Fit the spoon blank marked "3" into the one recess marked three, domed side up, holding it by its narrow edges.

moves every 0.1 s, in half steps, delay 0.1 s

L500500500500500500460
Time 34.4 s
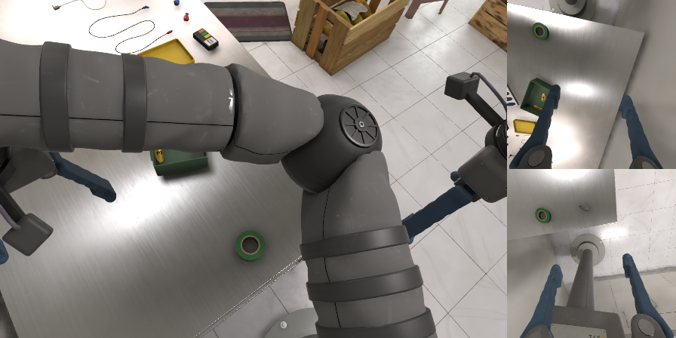C562 R575608293500600500581500559124e651555325 L446609285500600500420500441124e525569293

L504506515500516500460
L510516538500542500460
L517526560500564500500
L520530570500576500460
L521532572500580500460
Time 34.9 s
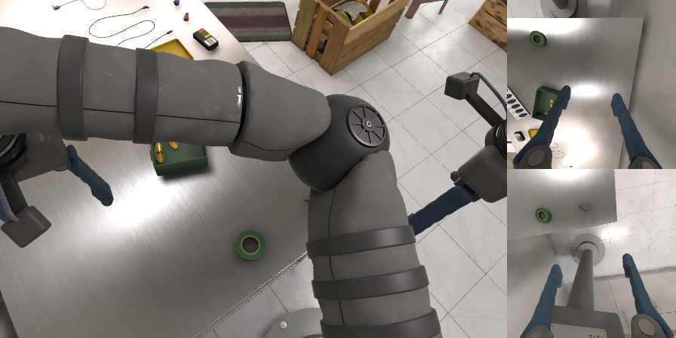C562 R575608293500600500581500559124e651555325 L448612291500600500408500461084e527569293

L521532572500580500460
L521532572502580501460
L521532572502580501471
L521532572502580501500
L521532572500580500500e514496500
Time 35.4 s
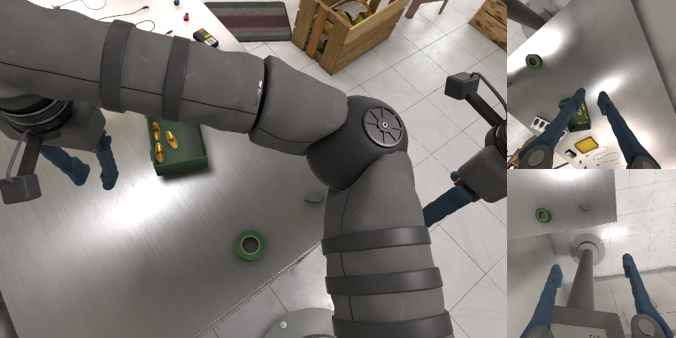C562 R575608293500600500581500559124e651555325 L452619306500600500402500519026e532570294

L520530574500580500500
L523530573502580501500
L521532572502580501500
L521532572502580501500
L521532572502578501500
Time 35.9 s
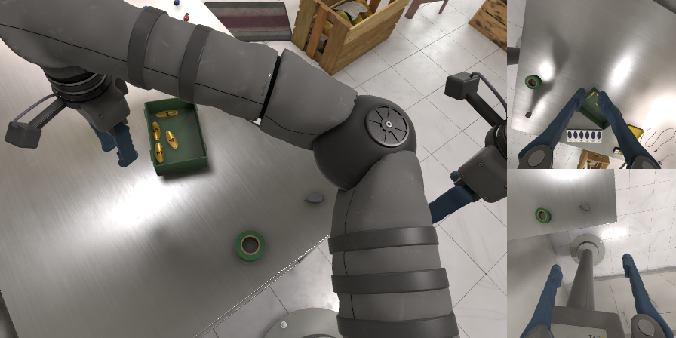C562 R575608293500600500581500559124e651555325 L456625322500600499429500570026e534569294

L521532572500578500500
L521532572501578498500
L520532574501580498500
L520532574503580499500
L521530572502580501500
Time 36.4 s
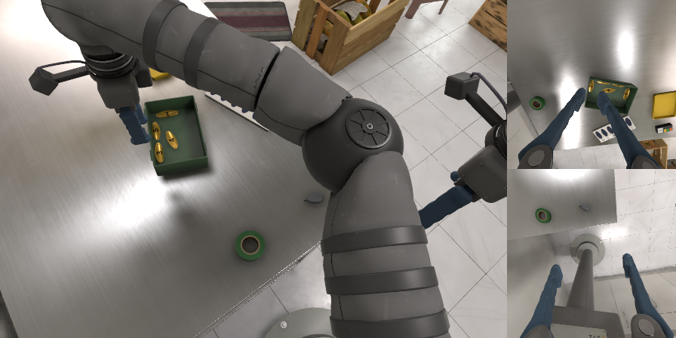C562 R575608293500600500581500559124e651555325 L460632337501600499479501598026e532571294

L521532572502580501500
L521532572502580501500
L520536567503580499500
L517542557503580499500
L513550545503580499500
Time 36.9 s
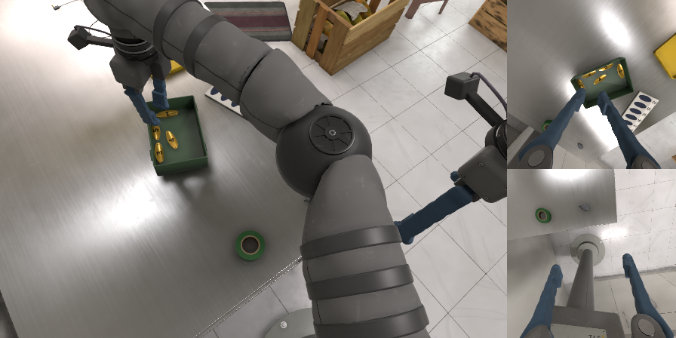C562 R575608293500600500581500559124e651555325 L465639352500600499536501593026e525574294

L507560532503580499500
L505570518503578499500e484524499
L502576508503578499500
L501562503502562501500
L500540500500538500500
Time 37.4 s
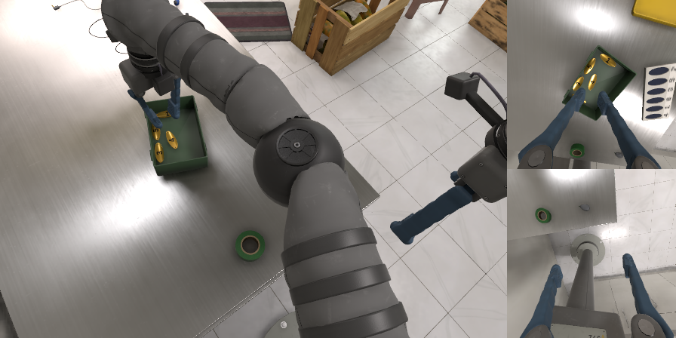C562 R575608293500600500581500559124e651555325 L466652357500600500581500558026e520579293

L500516500500516500500
hold
hold
hold
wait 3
L502528501
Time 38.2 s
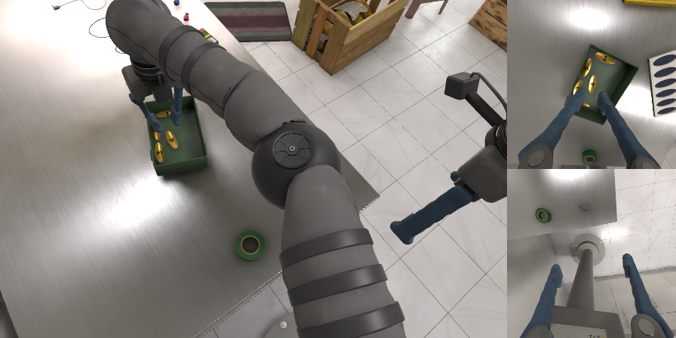C562 R575608293500600500581500559124e651555325 L466656357500600500587500549026e519581293

L503556502500502500500
L503580502
L503582502
L502568501
L502552501
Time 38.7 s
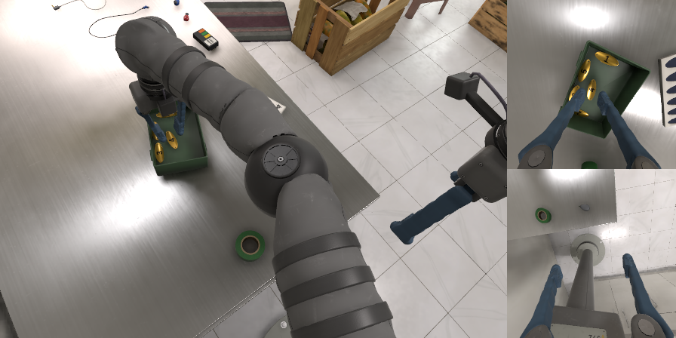C562 R575608293500600500581500559124e651555325 L467668357500600500588500548026e518587293

L500532500
hold
hold
hold
hold
hold
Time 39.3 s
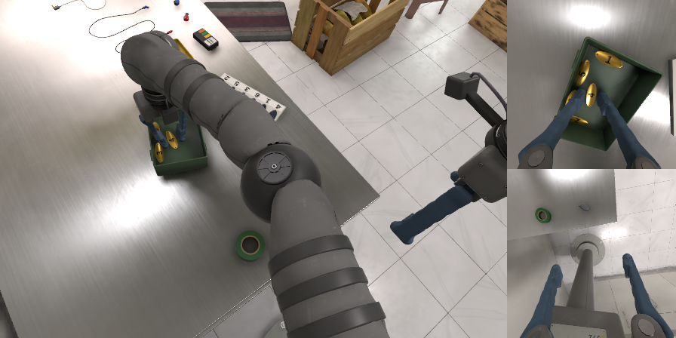C562 R575608293500600500581500559124e651555325 L467673357500600500588500548026e517591293

L500504500
hold
L500508500
L500506500
L500508500
L500508500
L500500500
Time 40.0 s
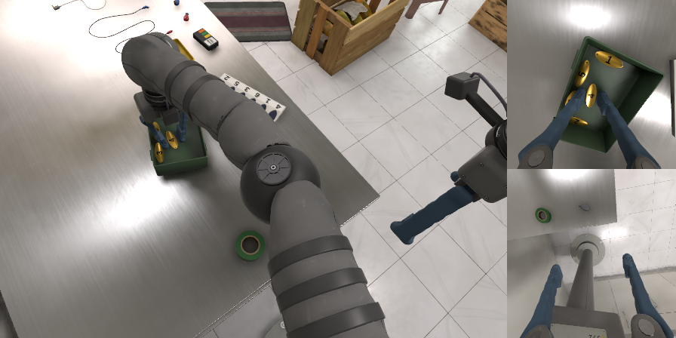C562 R575608293500600500581500559124e651555325 L467674357500600500588500548026e517592292

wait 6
L501498503
L506498509
L512498515
L519500522502500501500
L522500527
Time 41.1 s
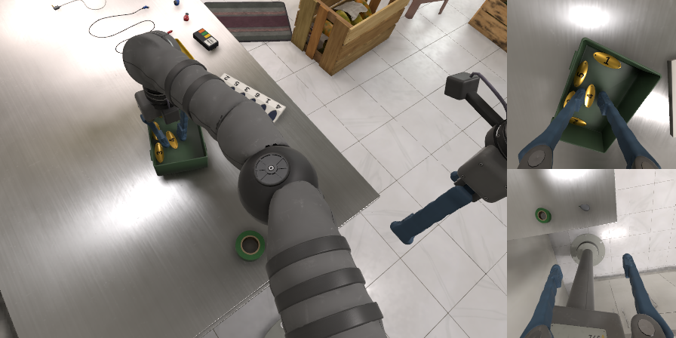C562 R575608293500600500581500559124e651555325 L468674358500600500588500548026e516592292

L524500529503500502500
L521500526503500502500
L515498517504500501500
L506496509
L500490500
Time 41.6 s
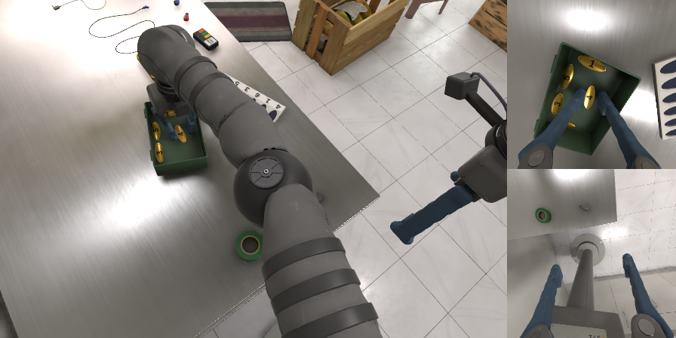C562 R575608293500600500581500559124e651555325 L472674363499600502588500548026e515594292

L496484495500506500514
L496486495499540502500
L497490498499578502500
L498498499499606502500
L498500499498618503500
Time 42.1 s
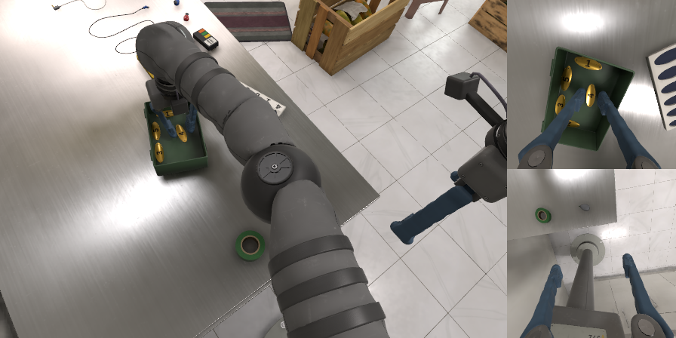C562 R575608293500600500581500559124e651555325 L472671363499600502595500531026e517592293

L501500498498622503500
L500500500498622503500
L500500500499622502500
L500500500499622502500
L500498500499622502500
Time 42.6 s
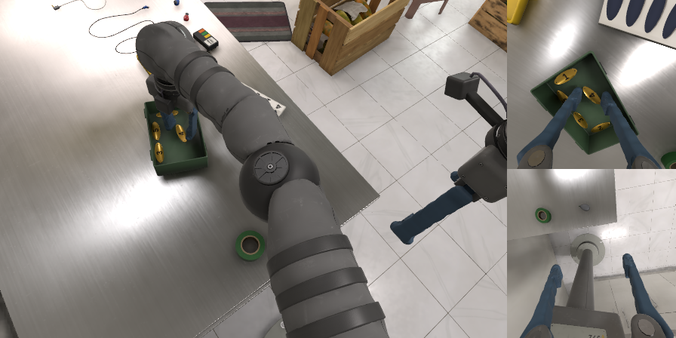C562 R575608293500600500581500559124e651555325 L471671363499600502585502448040e516591292

L499498497499616502500
L490500479497588501500
L480502458497556501500
L474502442497530501500e538458509
L469500435497520501500
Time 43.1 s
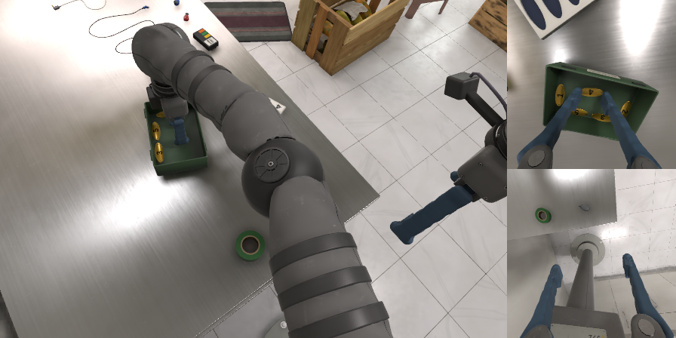C562 R575608293500600500581500559124e651555325 L470671360499600502529502404040e518588293

L471500432497516498500
L472502435496514499500
L481500453498510499500
hold
hold
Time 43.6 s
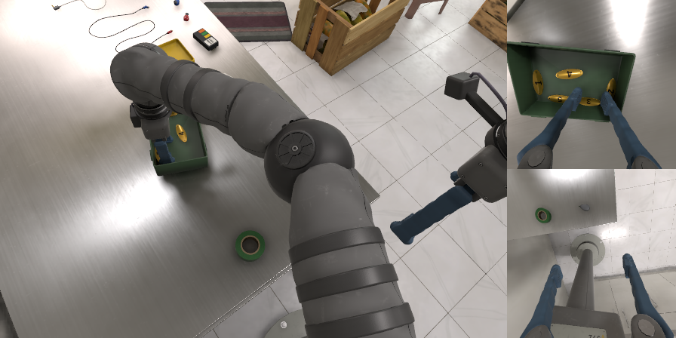C562 R575608293500600500581500559124e651555325 L464672347500600501517501401040e523580294

L498500499497500501500
hold
hold
hold
hold
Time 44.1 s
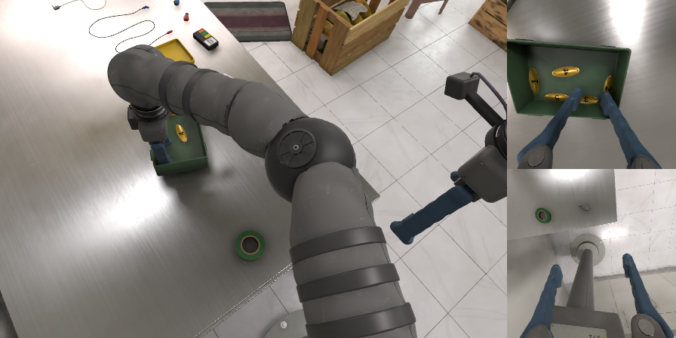C562 R575608293500600500581500559124e651555325 L464671346500600500516500401040e523580294

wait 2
L497502501
L494506501
L493508500
L496510499
L498510499
L500510500
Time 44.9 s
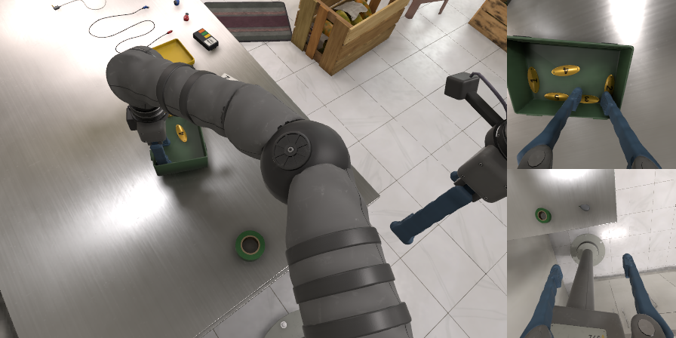C562 R575608293500600500581500559124e651555325 L463672347500600500516500401040e522581294

L499506504
L500506507500498500500
L504506512500484500500
L510504514500470500500
L513504513500458500500
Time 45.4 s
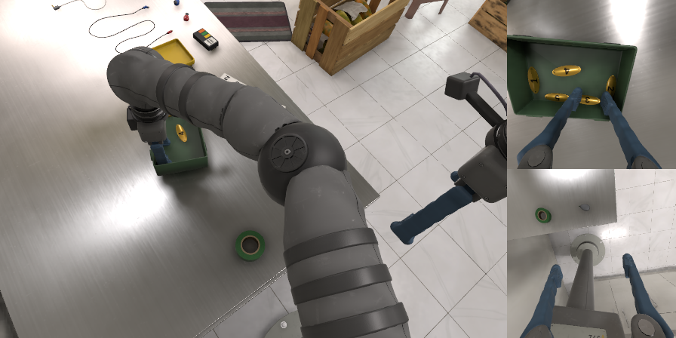C562 R575608293500600500581500559124e651555325 L463673347500600500518500402040e521582294

L511504512500454500500
L509504511500452500500
L508504510501452498500
L507504512501452498500
L507504512501452498500
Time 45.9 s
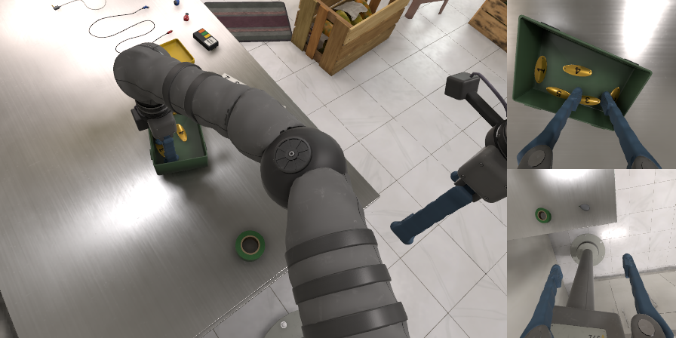C562 R575608293500600500581500559124e651555325 L465673350500600500548500412040e522584294

L505504511500452500500
L505504511500452500500
L504504512500452500500
L502504511500452500500
L501504513500452500500
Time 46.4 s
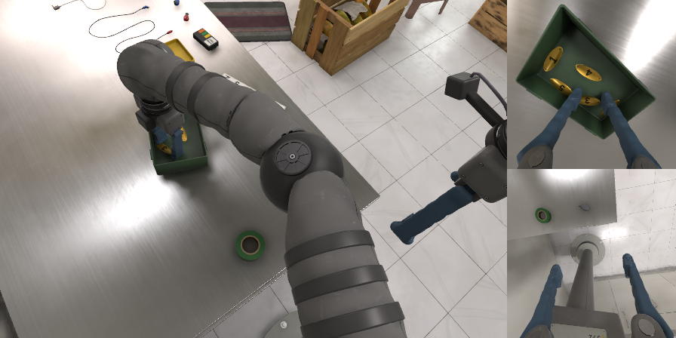C562 R575608293500600500581500559124e651555325 L466673352500600500575500434040e522587294

L499504512499454497500
L499504512501452498500
L498504511501456498500
L498504506500468500500
hold
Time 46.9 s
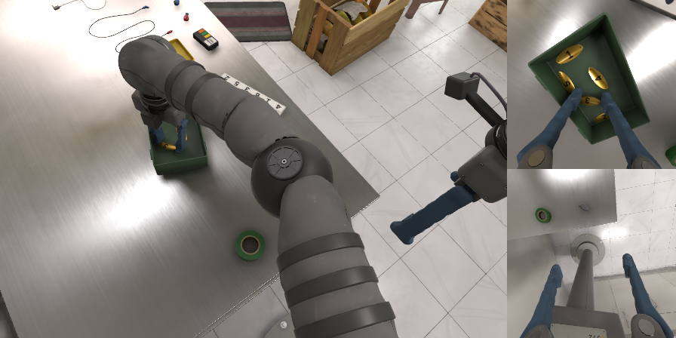C562 R575608293500600500581500559124e651555325 L466673355500600500593500462040e520589293

L500500500
L501496498
L504490498
L506484499
L506486499
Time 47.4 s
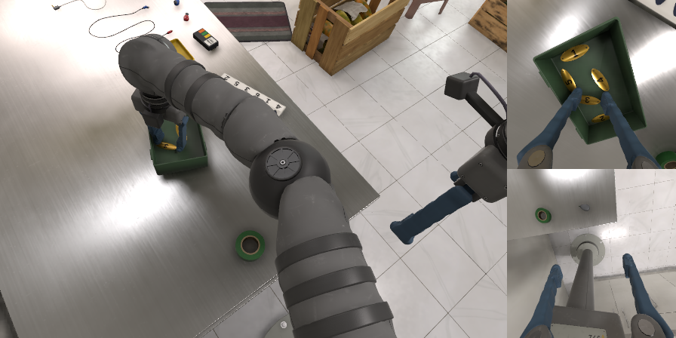C562 R575608293500600500581500559124e651555325 L466673355500600500595500469040e520590293

L503492499500498500500
hold
hold
hold
hold
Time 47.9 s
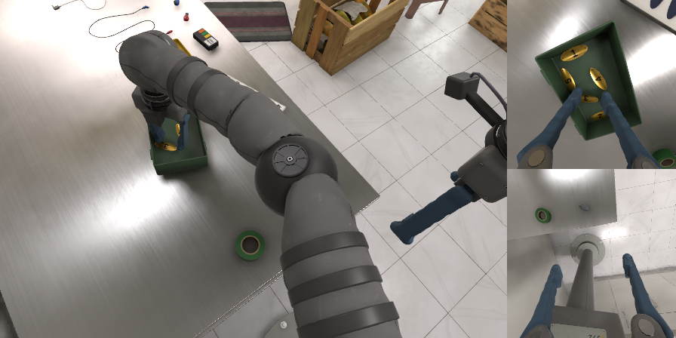C562 R575608293500600500581500559124e651555325 L467671355500600500595500470040e521588294

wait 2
L500500500500460500483
L500500500500420500500
L500500500500388500500
L500500500500378500500
L500500500500376500500
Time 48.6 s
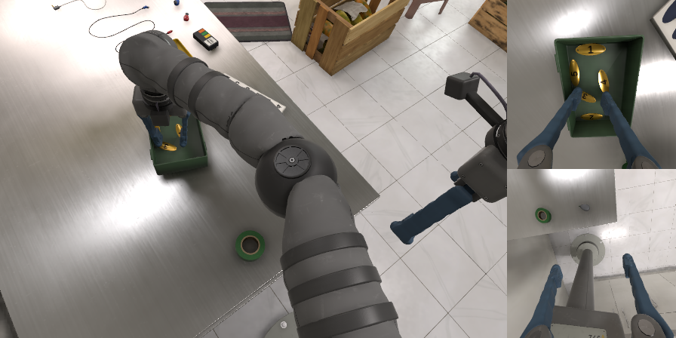C562 R575608293500600500581500559124e651555325 L467671355500600500599500513039e521590294

L500500500500376500500
L500502500500376500500
L498502499500380500500
L489504495500400500500e496504499
L479506488500426500500
